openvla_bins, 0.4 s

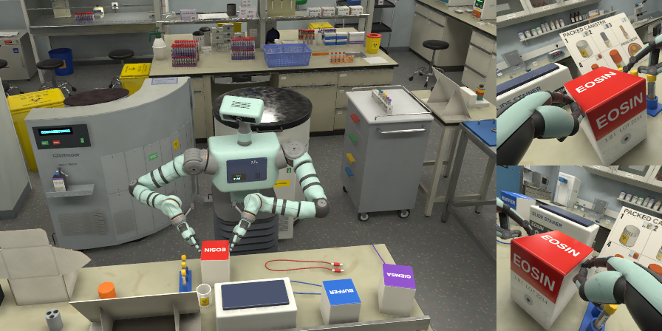R -219 341 2010, 48 76 43, 16 41 -90, 0, tips 28 65 80, 24 100 98, 4 34 54. L -70 335 2017, -46 80 38, 4 -41 91, 0, tips 28 -66 80, 17 -101 97, 4 -33 54. Base. Camera 1427, -1 -87 -50

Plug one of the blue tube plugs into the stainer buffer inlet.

127 129 128 128 128 128 0 128 128 128 127 124 130 128 128 128 128 129 128 128 128 128 0 128 128 128 127 132 130 128 128 128 128 128 128
